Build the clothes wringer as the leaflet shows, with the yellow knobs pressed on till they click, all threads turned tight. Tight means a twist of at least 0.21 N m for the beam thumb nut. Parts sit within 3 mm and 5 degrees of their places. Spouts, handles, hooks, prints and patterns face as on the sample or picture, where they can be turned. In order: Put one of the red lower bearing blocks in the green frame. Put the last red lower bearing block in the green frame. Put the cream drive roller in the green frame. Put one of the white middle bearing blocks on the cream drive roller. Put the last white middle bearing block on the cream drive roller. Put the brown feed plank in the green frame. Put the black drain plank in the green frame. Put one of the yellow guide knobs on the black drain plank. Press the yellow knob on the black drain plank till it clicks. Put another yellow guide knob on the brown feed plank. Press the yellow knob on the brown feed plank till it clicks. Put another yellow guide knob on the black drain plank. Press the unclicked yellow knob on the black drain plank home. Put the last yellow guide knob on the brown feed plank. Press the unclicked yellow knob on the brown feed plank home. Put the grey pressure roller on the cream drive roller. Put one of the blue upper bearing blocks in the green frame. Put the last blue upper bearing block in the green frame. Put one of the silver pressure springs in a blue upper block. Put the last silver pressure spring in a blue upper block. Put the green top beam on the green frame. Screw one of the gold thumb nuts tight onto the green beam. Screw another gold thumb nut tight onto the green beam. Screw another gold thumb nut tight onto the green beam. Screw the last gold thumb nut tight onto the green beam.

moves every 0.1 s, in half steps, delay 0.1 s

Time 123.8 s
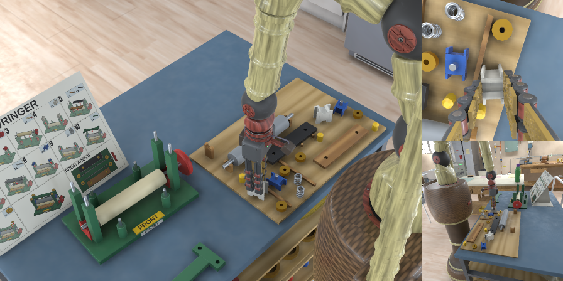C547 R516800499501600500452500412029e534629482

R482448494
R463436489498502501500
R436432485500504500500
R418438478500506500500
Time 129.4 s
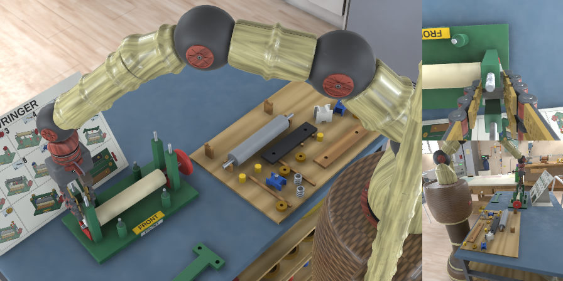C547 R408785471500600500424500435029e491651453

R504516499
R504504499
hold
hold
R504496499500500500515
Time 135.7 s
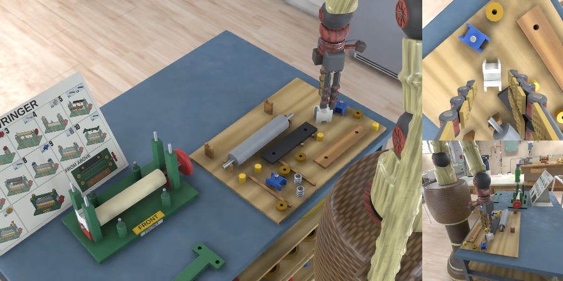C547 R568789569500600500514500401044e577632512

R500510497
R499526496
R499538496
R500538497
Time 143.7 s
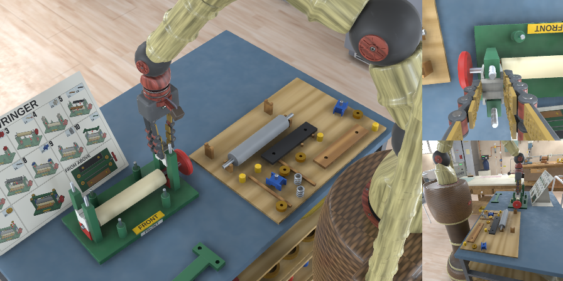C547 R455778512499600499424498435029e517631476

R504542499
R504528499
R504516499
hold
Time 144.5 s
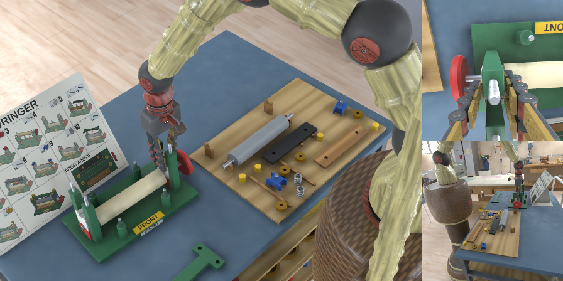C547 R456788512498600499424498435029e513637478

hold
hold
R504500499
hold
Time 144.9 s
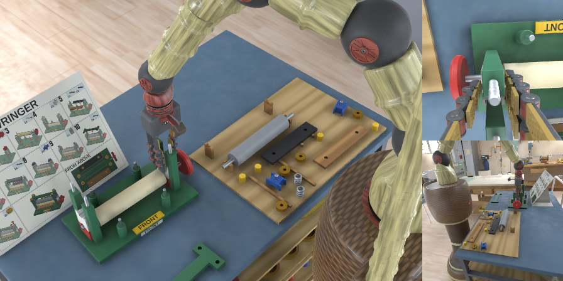C547 R455789512498600499424498435036e513638478

hold
hold
hold
R503488500
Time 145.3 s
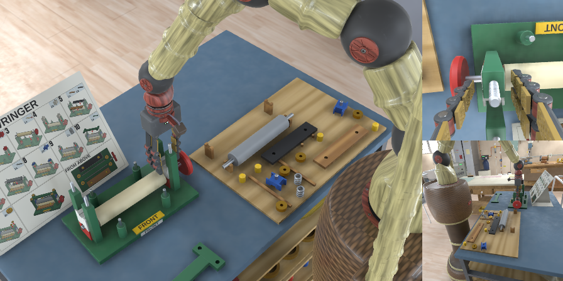C547 R456789512498600499424498435052e513637478

R503472500
R503448500
R503422500
R503398500
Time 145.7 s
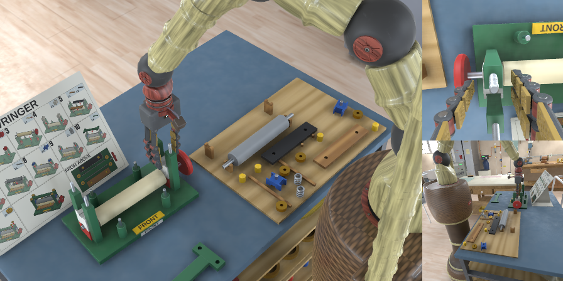C547 R456782512498600499424498435052e515634477

R502380499
R515380503499504498500
R540396509499512498500
R572436516499520498500
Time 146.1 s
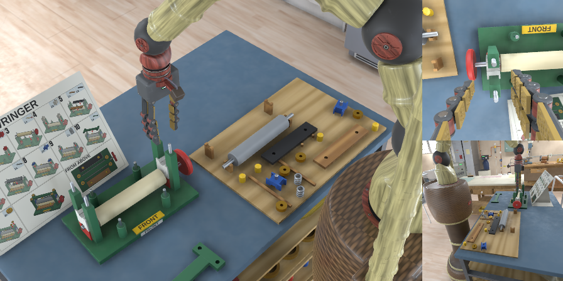C547 R458758512498600499423498437052e524620472

R602492521499528498500
R617532524499534498500
R621544526500540497500
R618542525500544497500
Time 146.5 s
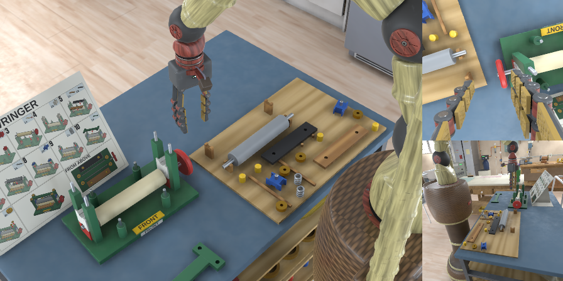C547 R482759518498600499409498459052e538613473

R618544523500546497500
R618544523500548497500
R618542523502550499500
R620542524502550499500
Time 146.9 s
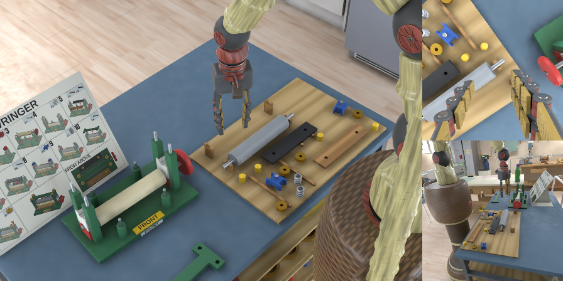C547 R503768522499600499401499488052e544613477

R621544523500552497500
R618544525500552497500
R617544524500550497500e537520552
R618544523502548499500e543524553
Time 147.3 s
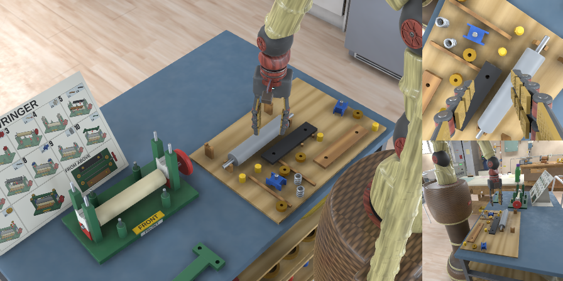C547 R528778527499600499403499526052e553616485

R618544523503548497500e547528552
R618546523502544496500
R617542524500540497500
R613540522502536499500
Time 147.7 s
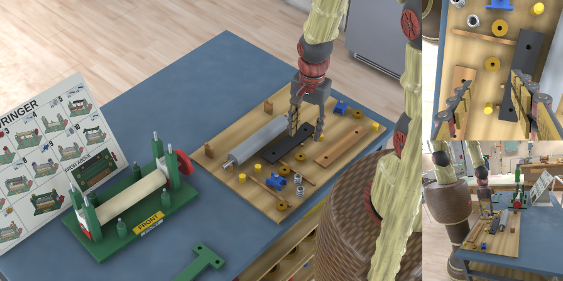C547 R553788533499600500417500556052e564620496

R604538521503530497500
R585532516500522497500
R558522512500514497500
R533510506
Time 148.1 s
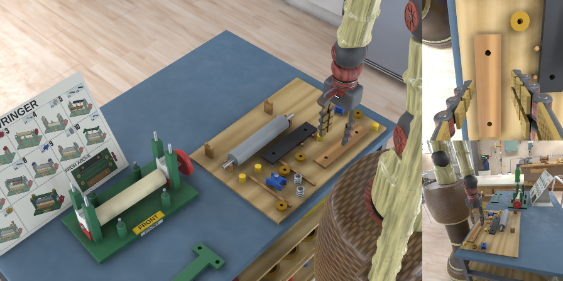C547 R574796537499600499431500573052e579628505

R514502502
R503498497502500499500
hold
hold
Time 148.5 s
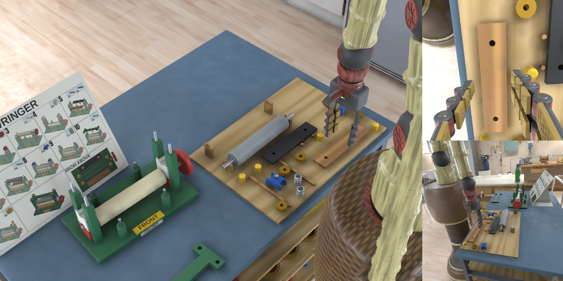C547 R576797537500600500432500573052e580628506

R500512500500500500506
R502528499
R500538497
R500536497
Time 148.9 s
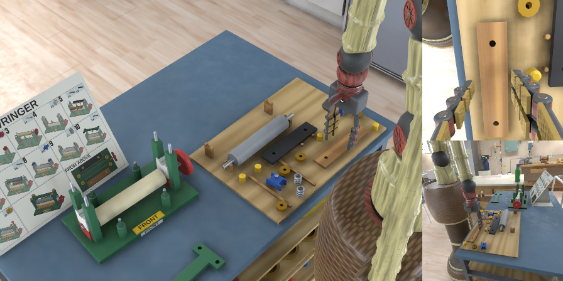C547 R576802538500600500432500573052e580633509

R501528494
R500516497
R500506497
hold
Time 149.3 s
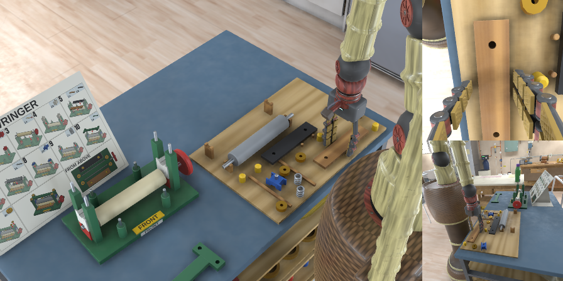C547 R576807538500600500432500573058e579637511

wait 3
R497498497
R496498495
R496498495
hold
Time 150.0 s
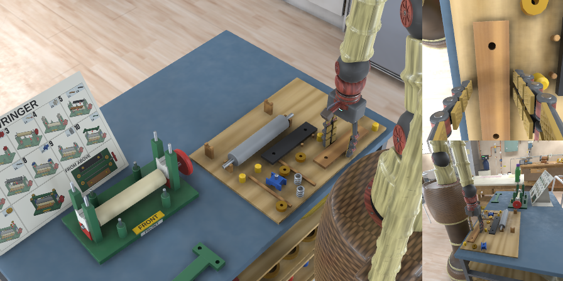C547 R576807537500600500432500573058e579637512

hold
R500496497500500500476
hold
hold
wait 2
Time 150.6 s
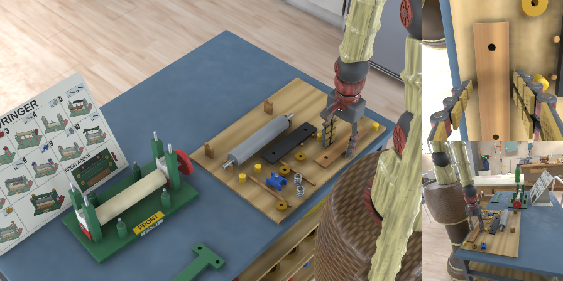C547 R575807537500600500432500573058e579637512

hold
hold
hold
hold
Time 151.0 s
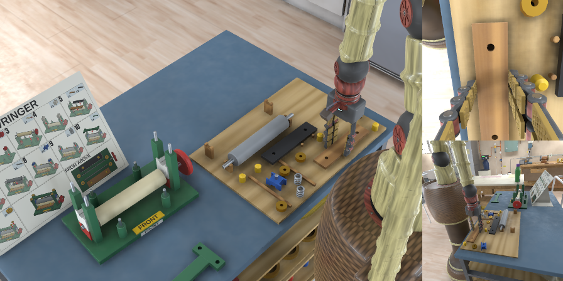C547 R575807537500600500432500573043e579637512

hold
hold
R500488497
R497474497
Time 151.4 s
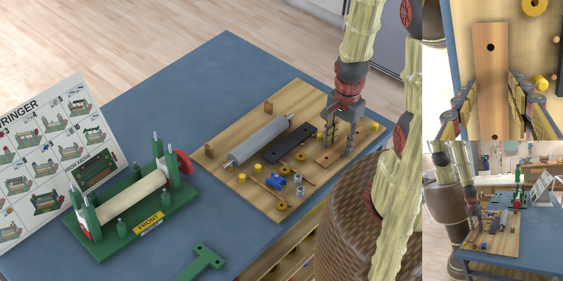C547 R575807537500600500432500573043e579637511

R485456491
R466442484
R439440472
R413444459
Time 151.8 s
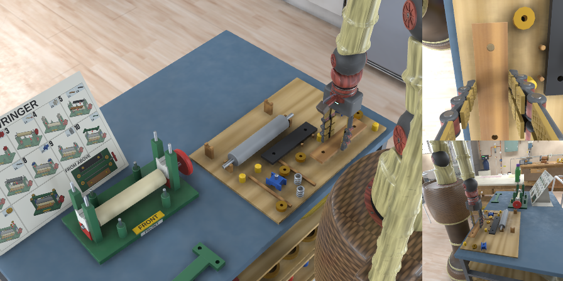C547 R571798535500600500432500573043e577630506

R396452450500500500500
R390458450
R389462448498502501500
R389464448
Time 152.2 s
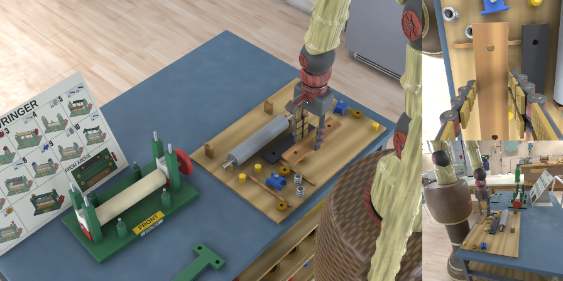C547 R549789525501600501432500573043e563621495

R387462450
R389462448
R387462450500502503500
R389462451
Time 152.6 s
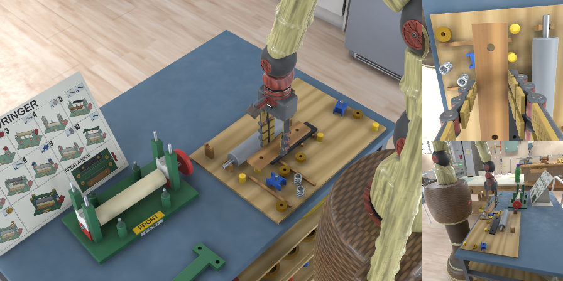C547 R525781515501600501433500574043e551616483

R389462451
R390462450497502503500
R389462451
R390464450
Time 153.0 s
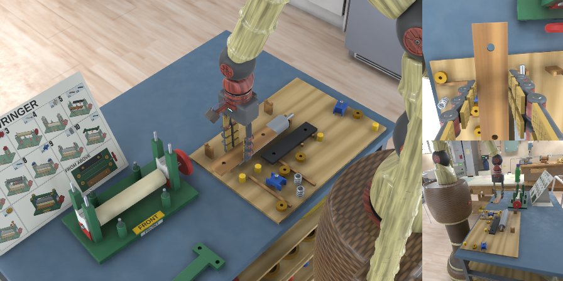C547 R501773504501600501434500575043e541613472

R389462451
R389462451
R389462451500502503500
R390462450
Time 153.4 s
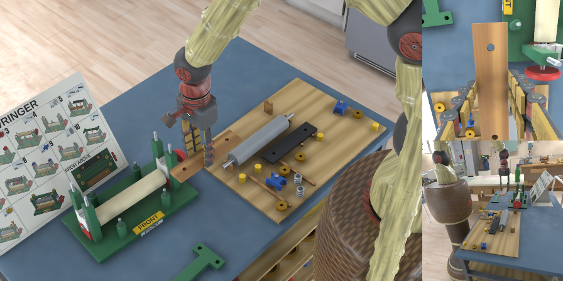C547 R477766493501600500434500575043e533613464

R389462451
R390462453
R393478453
R393498453
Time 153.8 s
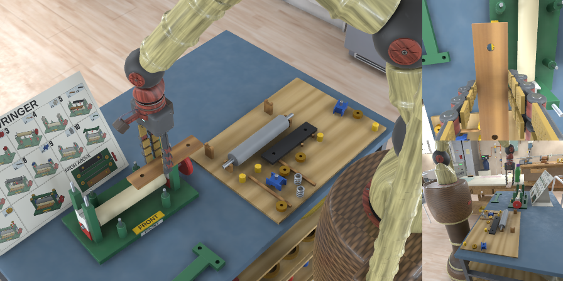C547 R453759483501600501434500575043e524615457

R419542463498502501500
R459586481
R492608493
R504598502
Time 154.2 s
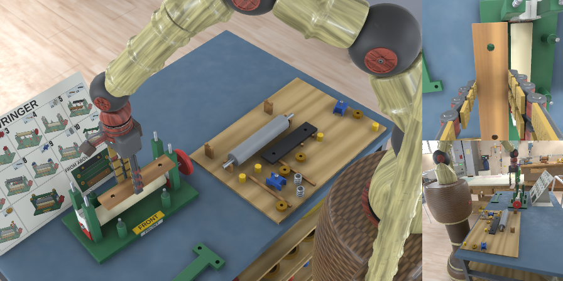C547 R438771476501600500435501576043e511625455

R507574502
R506552501500500503500
R506528501
R506510501
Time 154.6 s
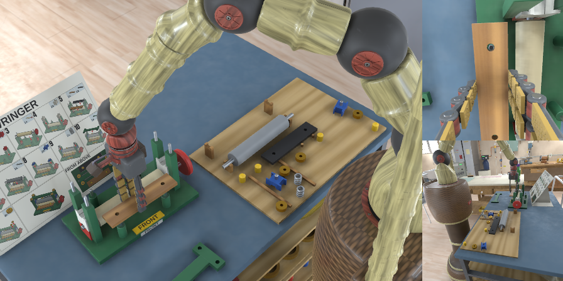C547 R438787476500600500435500576043e504637457

hold
hold
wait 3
R504496502
hold
